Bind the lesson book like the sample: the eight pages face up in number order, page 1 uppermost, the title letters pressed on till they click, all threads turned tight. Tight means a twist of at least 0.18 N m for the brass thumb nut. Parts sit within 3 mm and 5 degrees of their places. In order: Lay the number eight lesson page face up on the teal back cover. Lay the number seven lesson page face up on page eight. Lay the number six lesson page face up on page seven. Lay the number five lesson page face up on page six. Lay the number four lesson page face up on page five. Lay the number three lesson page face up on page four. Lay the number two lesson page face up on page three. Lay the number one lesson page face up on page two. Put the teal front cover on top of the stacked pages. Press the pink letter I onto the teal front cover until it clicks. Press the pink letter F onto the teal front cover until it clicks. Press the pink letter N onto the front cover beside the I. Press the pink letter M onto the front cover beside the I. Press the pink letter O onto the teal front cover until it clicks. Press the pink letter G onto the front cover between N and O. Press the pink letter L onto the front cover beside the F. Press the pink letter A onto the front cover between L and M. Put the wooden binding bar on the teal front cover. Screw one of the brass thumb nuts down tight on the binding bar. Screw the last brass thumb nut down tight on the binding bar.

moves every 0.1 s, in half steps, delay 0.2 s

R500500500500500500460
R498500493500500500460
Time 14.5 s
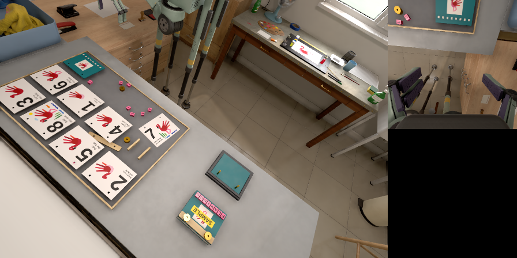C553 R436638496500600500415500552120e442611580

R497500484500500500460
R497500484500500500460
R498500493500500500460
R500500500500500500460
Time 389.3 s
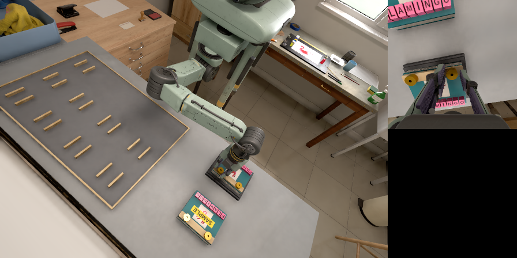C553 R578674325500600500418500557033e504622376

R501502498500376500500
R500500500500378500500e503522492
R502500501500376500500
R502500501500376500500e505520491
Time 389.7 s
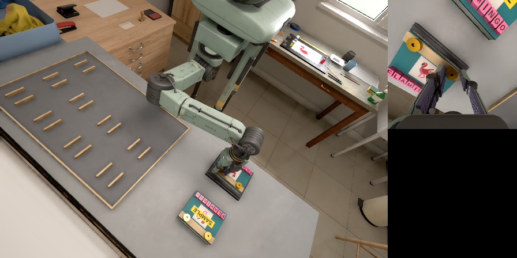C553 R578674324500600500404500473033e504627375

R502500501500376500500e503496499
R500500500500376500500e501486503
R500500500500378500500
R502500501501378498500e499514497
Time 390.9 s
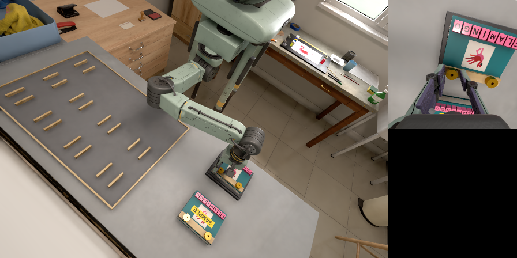C553 R578674325500600500598501479033e504628374

R498502499501376498500
R498500499500386500500
R499500502500426500500e501508498
hold
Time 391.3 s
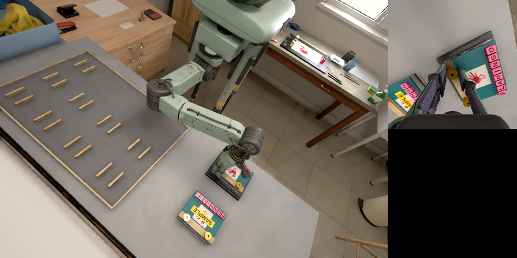C553 R578674325500600500575500567028e504633373

R500500500500496500500
hold
R500500500500508500472
R500500500500550500500
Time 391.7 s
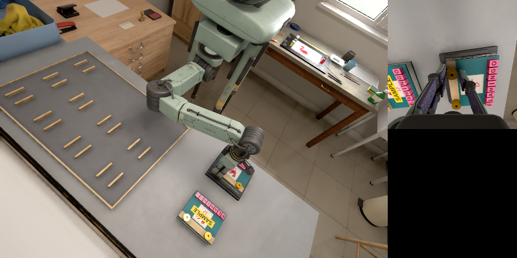C553 R578674325500600500571500571028e504633373

R502500501500594500500e499466508
R502500501499616502500e499442515
R502500501499616502500
R500500500500590500500e502472507
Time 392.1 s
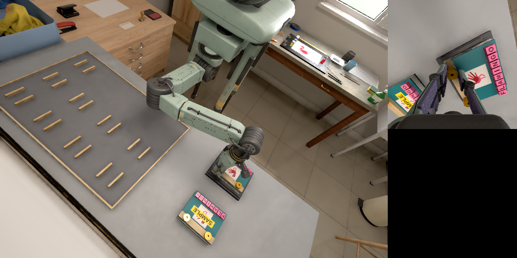C553 R578674325500600500598500522025e504627375

R500500500500562500500
R500500500500544500500
R501500498500540500500
R503500499500542500500
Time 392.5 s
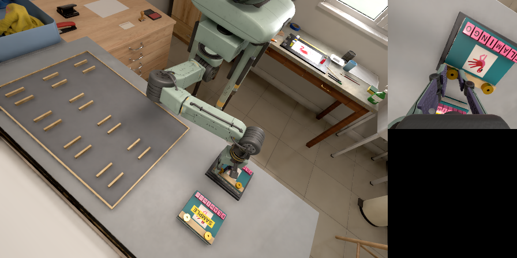C553 R578674325500600500596500472024e504623376

R503500499500546500500
R501500498500572500500
R501500498499604502500
R501500498499620502500e504476506
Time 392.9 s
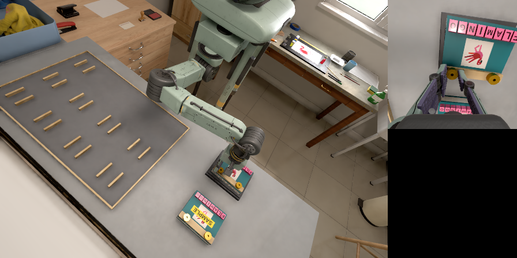C553 R578674325500600500571500430024e504622376

R501500498499620502500e506468508
R501500498500620500500
R501500498500622500500
R501500498499624502500e498506499
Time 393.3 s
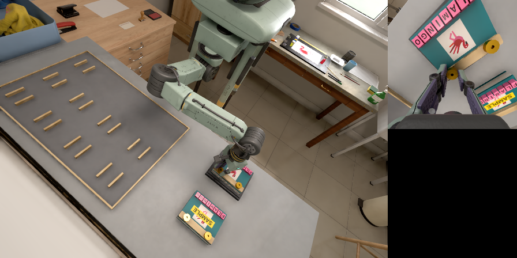C553 R578674325500600500504500400024e505617378

R501500498499618502500
R500500500500592500500
R500500500498560499500
R500500500498546499500
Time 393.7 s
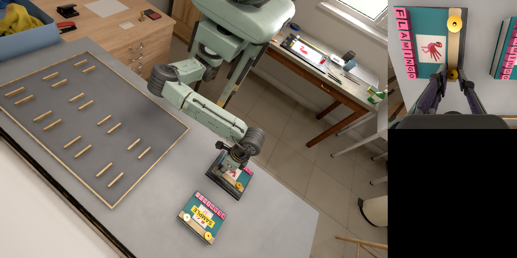C553 R578674325500600501431500428024e505616378

R500500500500540500500e497512497
R500500500500540500500
R500500500500546500500
R500500500499574502500
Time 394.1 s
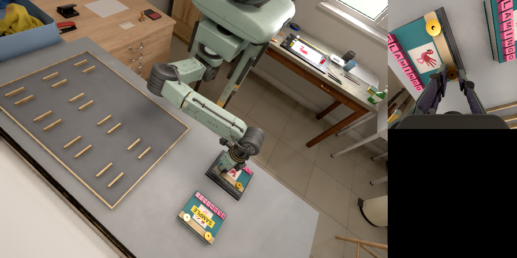C553 R578674325500600500412500453024e505617378

R498500499499602502500e499508497
R498500499499620502500
R500500500499620502500e500500500
R499500502499624502500e500500500
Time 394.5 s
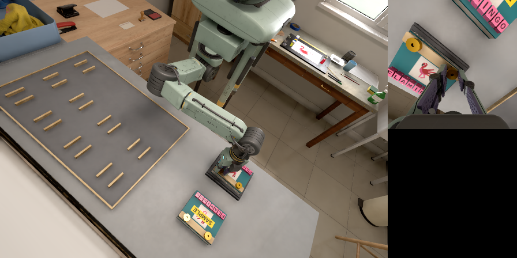C553 R578674325500600500404500528024e505617378

R499500502499618502500
R499500502500590500500
R499500502500560500500e500500500
R500500500502544501500e499512496
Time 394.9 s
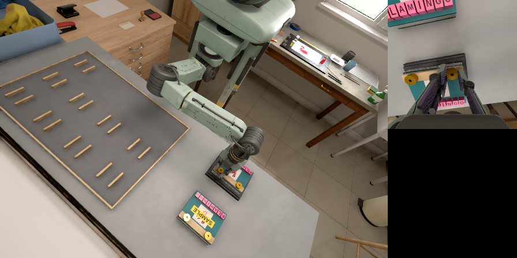C553 R578674325500600500447500585024e505616378

R500500500502540501500
R500500500500540500500
R500500500499546502500
R499500502499574502500
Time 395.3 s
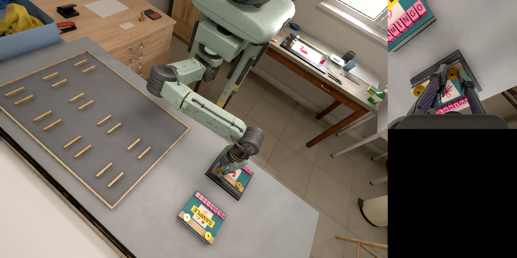C553 R578674325500600500471500596024e505617378

R499500502500594500500e506472508
R500500500500570500500
R500500500500528500500
hold
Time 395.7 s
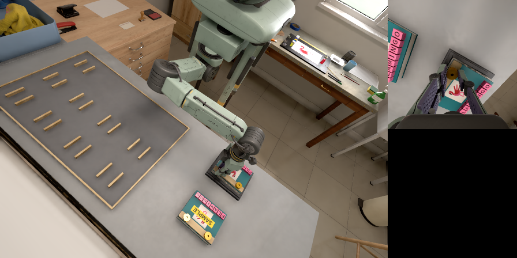C553 R578674325500600500525500597024e505613379

hold
R500500500500450500510
R500500500500402500509e495530490
R500500500500378500500
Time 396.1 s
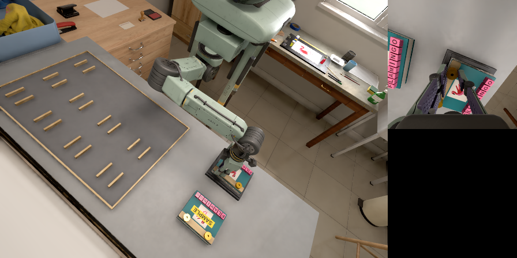C553 R578674325500600500514500599025e505614379

R500500500500376500500e497530490
R499500497500376500500
R501500498502376501500e499528491
R501500498502378501500
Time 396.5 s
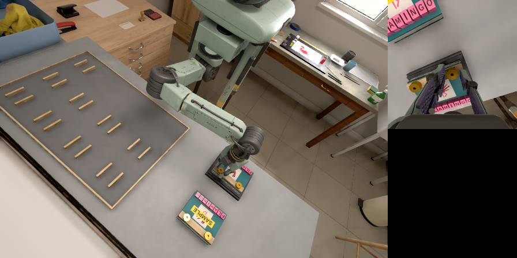C553 R578674325500600500432500574033e504621377

R500500500500376500500e501524492
R500500500501378498500
R500500500501378498500e500522494
R503500499500376500500
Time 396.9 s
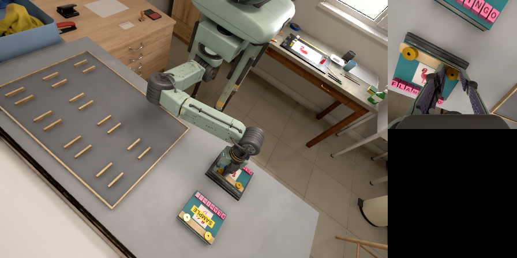C553 R578674325500600500400500495033e504627375

R503500499500376500500e502516494
R502500501500380500500e502492501
R500500500500376500500e501486503
R500500500500376500500
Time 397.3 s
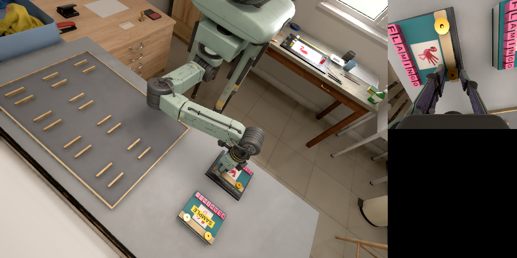C553 R578674324500600500450500413033e504629374

R502500501501378498500e501510496
R500502500500378500500e499488504
R499500502500380500500
R501500503500378500500e504510495
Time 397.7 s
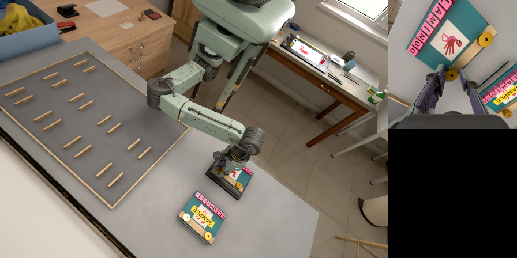C553 R578674324500600500526500403033e504629374

R502500501503376499500e500498500
R500500500500378500500e499486504
R497500501500380500495e497498503
R497500501501378498500
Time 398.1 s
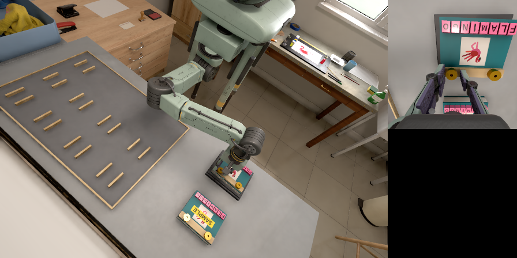C553 R578674325499600500595501469033e504628374

R500500500501386498500e499496502
R500500500500424500500e501478504
R499500502500472500500
R500500500
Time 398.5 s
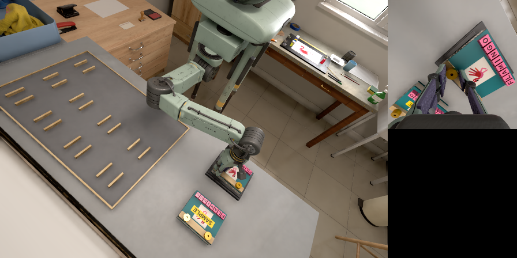C553 R578674325500600500595500531028e504628375

R500500500500500500500
R500500500500508500472
R500500500500550500500e501488503
R501500498499594502500
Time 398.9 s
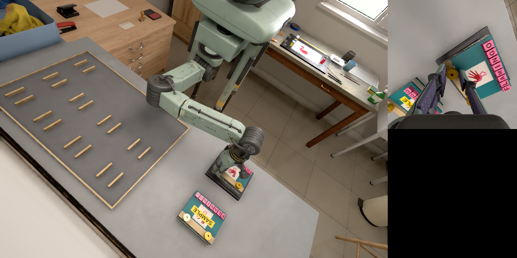C553 R578674325500600500596500528026e504628375

R502500501499616502500e504472506
R503500499500622500500e504468508
R503500499500624500500
R501500498500624500500e503470510
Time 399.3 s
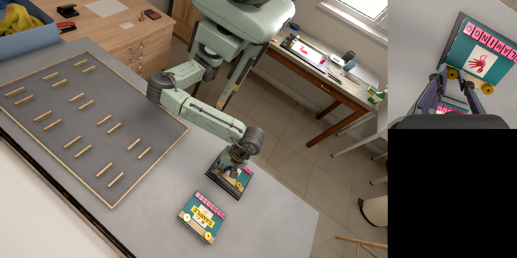C553 R578674325500600501591501458024e504622376

R501500498499624502500
R501500498499624502500
R501500498499622502500e502494501
R501500498499620502500
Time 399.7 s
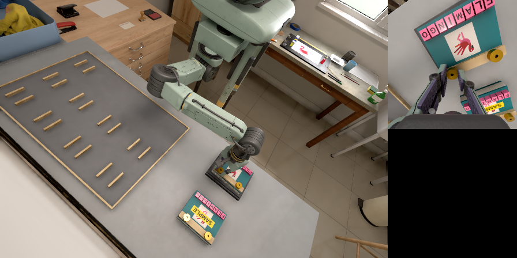C553 R578674325500600501514501401024e505617378

R501500498500592500500
R501500498498562499500
R500500500498544499500e496508499
R500500500500542500500
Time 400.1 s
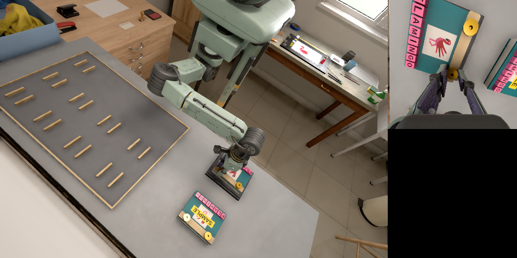C553 R578674325500600501456500410024e505616378

R501500498500540500500
R501500498500540500500
R500500500500542500500
R500500500500494500500
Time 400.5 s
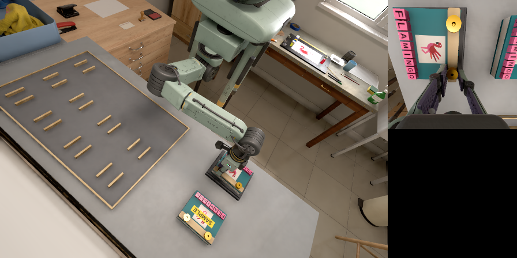C553 R578674325500600501434501425024e505617378

R500500500500476500500
hold
hold
hold
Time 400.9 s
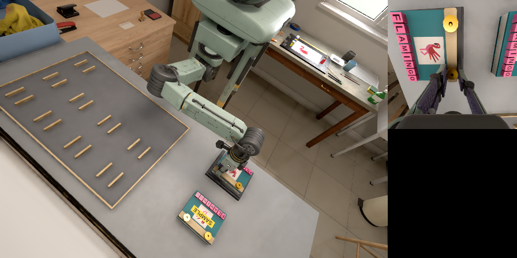C553 R578674325500600501436500423024e505618377

R500500500500526500500e502486505
R500500500500554500500e499496502
R500500500500568500500e497512497
R500500500500564500500
R500500500500542500500
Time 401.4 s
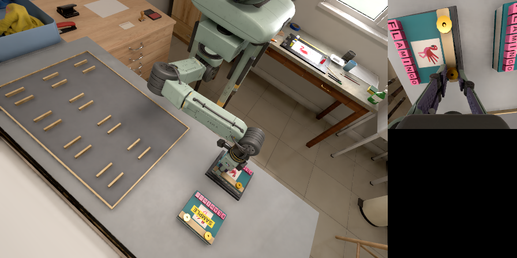C553 R578674325500600501416500445024e505618377

hold
hold
hold
R501500498500502500516
